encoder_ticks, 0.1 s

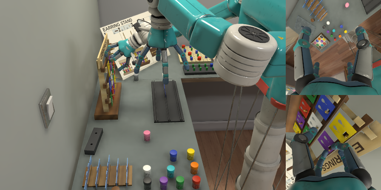R joints 38 42 -34 97 15 -71 56, 624 -323 257, 77 -16 -62, 61 -14 78, 72, tips 0 -58 123, 1 0 119, 0 28 123, -30 0 123. L joints 91 42 -62 92 -81 102 -19, 457 120 428, 0 0 -100, 1 -100 0, 126, tips 0 73 123, 73 0 123, 0 -73 123, -73 0 123. Torso joints 590. Base. Camera 559 861 812, -5 -84 -54, -100 8 -3
2479,2531,1662,3146,2221,1237,2689,72,0,-58,123,1,0,119,0,28,123,-30,0,123,3085,2528,1340,3098,1124,3209,1834,126,0,73,123,73,0,123,0,-73,123,-73,0,123,590,0,0,2048

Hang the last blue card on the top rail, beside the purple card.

2452,2550,1668,3216,2218,1201,2697,73,0,-57,123,1,0,119,0,28,124,-30,0,123,3085,2528,1340,3099,1124,3209,1835,126,0,73,123,73,0,123,0,-73,123,-73,0,123,590,0,0,2048
